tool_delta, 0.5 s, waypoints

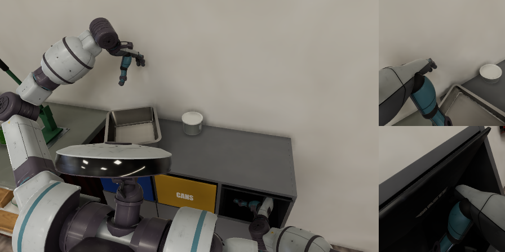R 289 972 718, -38 40 84, 91 0 41, 119, tips 21 -28 144, 30 151 139, 5 144 146. L -265 476 1001, 0 100 0, -26 0 -97, 119, tips 21 45 131, 30 -160 131, 6 -160 131. Camera 1721, -1 61 79, 100 1 0

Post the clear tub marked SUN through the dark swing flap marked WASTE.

R483464449503499499500t500500500i500494505m500500500 L529500517502503478500t500493506i500507506m500506506
